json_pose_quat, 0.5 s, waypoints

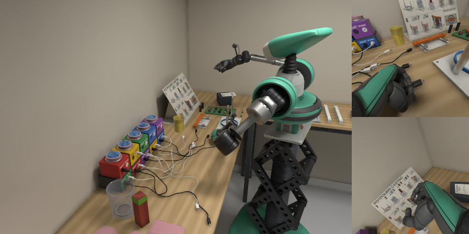R 551 -243 361, 51 72 -47, 76 -63 -16, 16, tips 17 25 107, 17 69 108, 7 44 74, -10 40 66, -21 39 60. L 369 39 -5, 8 -45 -89, -98 -19 0, 0, tips 19 -37 105, 20 -53 107, 6 -43 72, -10 -40 64, -21 -39 57. Base. Camera -290 1421 895, 53 -73 -43, -82 -57 -4
{"right": {"position": [0.551, -0.243, 0.361], "rotation": [0.280, -0.794, -0.323, -0.432], "gripper": 0.016, "thumb": [0.017, 0.025, 0.107], "index": [0.017, 0.069, 0.108], "middle": [0.007, 0.044, 0.074], "ring": [-0.010, 0.040, 0.066], "little": [-0.021, 0.039, 0.060]}, "left": {"position": [0.369, 0.039, -0.005], "rotation": [0.152, 0.748, -0.620, 0.181], "gripper": 0.000, "thumb": [0.019, -0.037, 0.105], "index": [0.020, -0.053, 0.107], "middle": [0.006, -0.043, 0.072], "ring": [-0.010, -0.040, 0.064], "little": [-0.021, -0.039, 0.057]}, "base": [0.000, 0.000, 0.000]}

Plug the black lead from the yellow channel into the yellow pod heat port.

{"right": {"position": [0.552, -0.243, 0.361]}, "left": {"position": [0.369, 0.038, -0.005], "rotation": [0.152, 0.749, -0.619, 0.180], "thumb": [0.019, -0.049, 0.099], "index": [0.021, -0.042, 0.100], "middle": [0.006, -0.043, 0.067], "ring": [-0.010, -0.040, 0.059], "little": [-0.021, -0.040, 0.053]}}
